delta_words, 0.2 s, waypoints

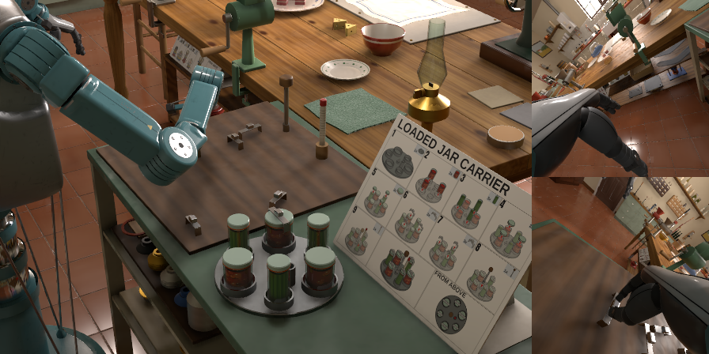R -184 990 1810, 0 100 0, -27 0 96, 4, tips 15 36 125, 15 65 125, 6 43 74. L -548 899 2104, 0 100 0, -55 0 -83, 96, tips 15 12 123, 21 -106 124, 4 -106 125. Base. Camera 1036, -1 52 85, 100 1 0

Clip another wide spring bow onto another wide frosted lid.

R right 9 up 27 near 17 cw 6 close 4t501509497i501491498m500500496 L cw 1 B500499500
